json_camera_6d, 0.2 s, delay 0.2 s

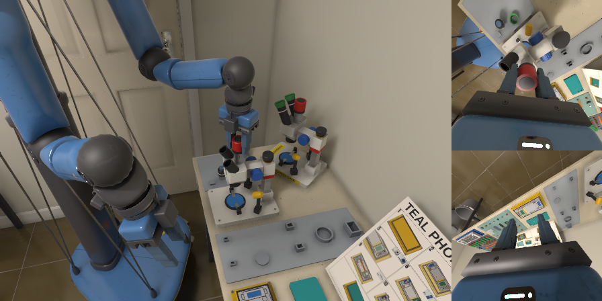R -99 181 563, 33 75 58, 14 -64 75, 44. L 36 -13 853, 3 76 65, 82 35 -44, 37. Base. Camera 801, -1 -76 -65
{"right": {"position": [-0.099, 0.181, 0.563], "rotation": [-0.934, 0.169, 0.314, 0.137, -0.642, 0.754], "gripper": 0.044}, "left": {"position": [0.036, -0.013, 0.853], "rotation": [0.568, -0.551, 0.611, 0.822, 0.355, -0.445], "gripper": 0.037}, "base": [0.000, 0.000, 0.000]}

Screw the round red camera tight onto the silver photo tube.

{"right": {"position": [-0.099, 0.181, 0.563], "rotation": [-0.934, 0.169, 0.314, 0.137, -0.642, 0.754], "gripper": 0.044}, "left": {"position": [0.036, -0.014, 0.853], "rotation": [0.991, -0.111, 0.076, 0.130, 0.646, -0.752], "gripper": 0.001}, "base": [0.000, 0.000, 0.000]}
